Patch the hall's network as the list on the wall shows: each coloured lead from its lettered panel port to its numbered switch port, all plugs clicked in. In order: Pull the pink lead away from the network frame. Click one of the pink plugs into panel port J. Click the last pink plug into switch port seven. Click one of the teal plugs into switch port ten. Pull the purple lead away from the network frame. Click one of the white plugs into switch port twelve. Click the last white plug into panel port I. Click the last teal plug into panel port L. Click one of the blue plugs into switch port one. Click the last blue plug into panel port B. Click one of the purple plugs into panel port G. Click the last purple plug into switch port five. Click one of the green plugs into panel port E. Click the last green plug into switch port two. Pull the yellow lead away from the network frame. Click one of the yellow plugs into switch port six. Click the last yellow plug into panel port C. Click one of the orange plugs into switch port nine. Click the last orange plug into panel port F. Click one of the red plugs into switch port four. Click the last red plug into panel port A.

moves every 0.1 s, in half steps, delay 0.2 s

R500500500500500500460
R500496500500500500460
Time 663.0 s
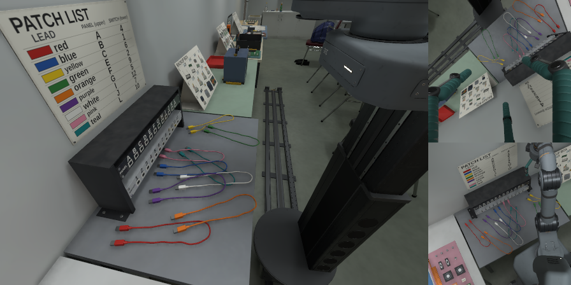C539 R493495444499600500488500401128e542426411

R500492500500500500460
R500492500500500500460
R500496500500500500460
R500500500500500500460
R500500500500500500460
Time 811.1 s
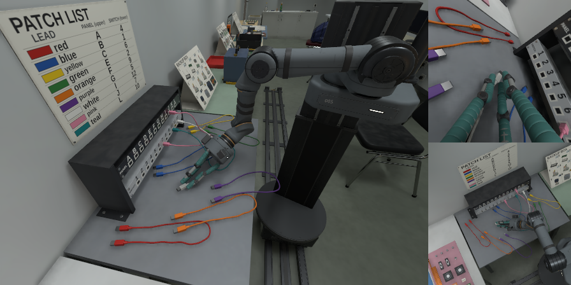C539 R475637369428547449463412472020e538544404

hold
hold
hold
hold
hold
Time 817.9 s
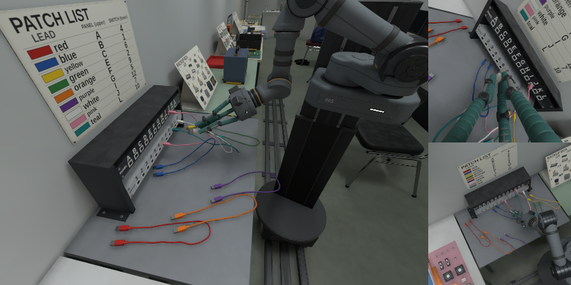C539 R490595403412547497453412498016e560502403

R470486569500532500500
R440490557502524500500
R419498542502514499500
R418508529
R429516521500502500500
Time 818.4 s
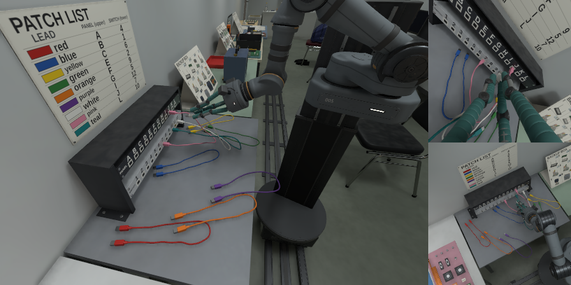C539 R481592418413547517454412509016e558500401

R442522516
R454524511
R472516505
hold
hold
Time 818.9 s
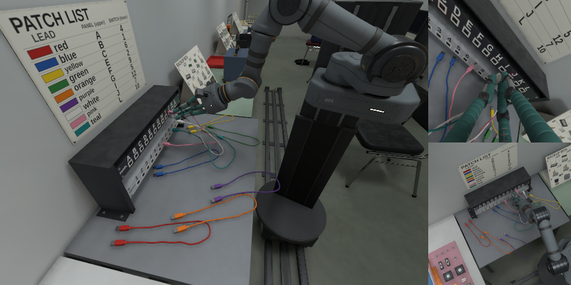C539 R465597423414547519454412510016e548506401

hold
hold
hold
R493502502500502502500
R488502505499504504500
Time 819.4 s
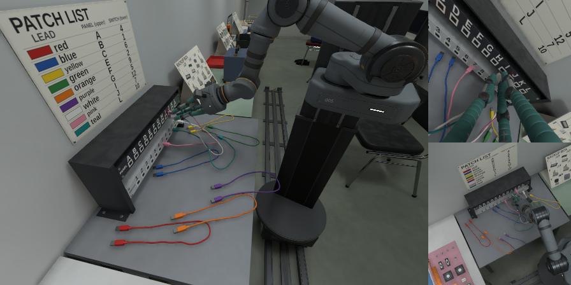C539 R464597423414547519454412510016e547507402

R487500503
R489498503
R491498504
R493500502
hold
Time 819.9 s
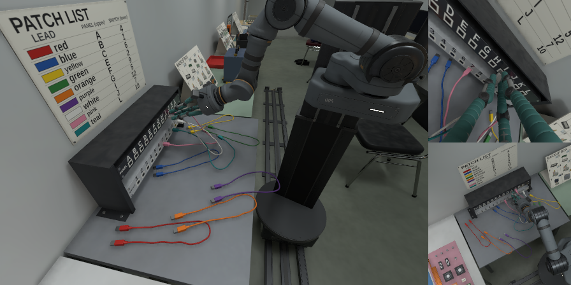C539 R461597424413546520456411511016e546509401

hold
R496500501
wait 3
R491500502
R487500503
R484500504
R484500504
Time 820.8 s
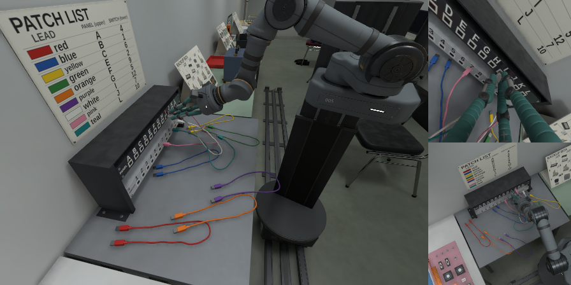C539 R460597424413546520456411511016e545509401

R484500504
R480500505
R480500505
R478498505
R476498506
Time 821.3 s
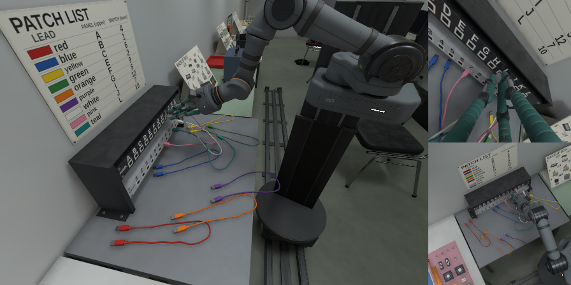C539 R460598424414547520455412511016e545509401

R474500506
R478500507
R498502501500500500500
R498500501501500502500
hold
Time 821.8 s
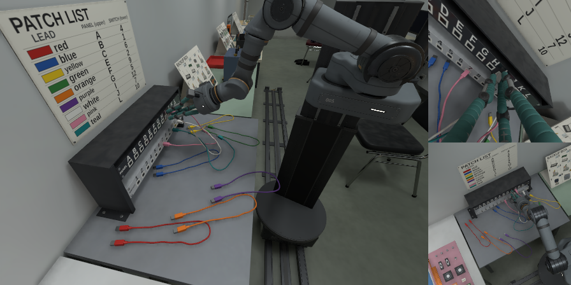C539 R458597424414547520454412511016e544509401

hold
hold
hold
hold
R498500501500500500500
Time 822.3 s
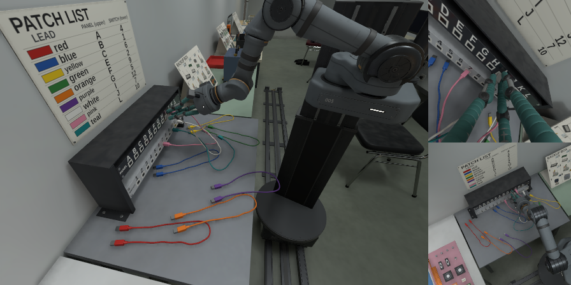C539 R458598424414546520455411511016e544509401

hold
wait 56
R498500501500500502510
R498500501500500502507
R498500501
hold
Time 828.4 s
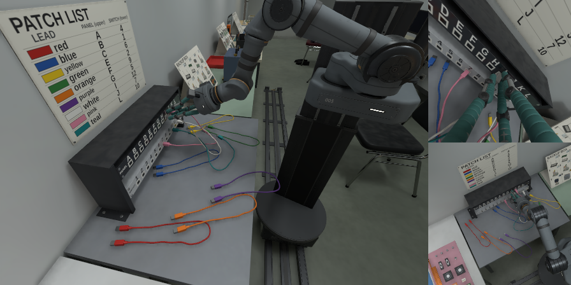C539 R458597424413546520456411511022e544510402

R504498499
R526492494
R552484488
R579476483
R594472478502500500507
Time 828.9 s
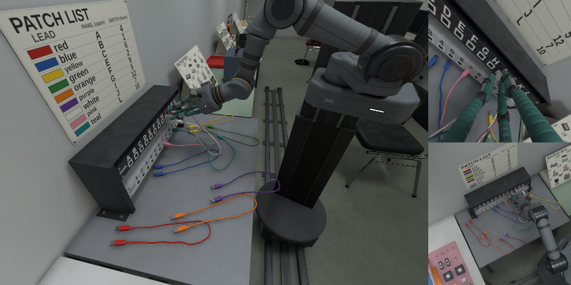C539 R462596424413546520456411511023e546508402

R596476479500502500500
R591488484500506500500
R580514493500514500500
R571538503500524500500
R563556514500532500500
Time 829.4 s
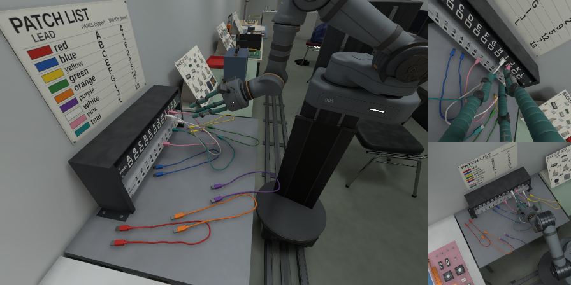C539 R488592419414545524457411513030e560500398

R561564519502538499500
R561566521502540499500
R561568519500540498500
R559566519500540500500
R557564518502538500500
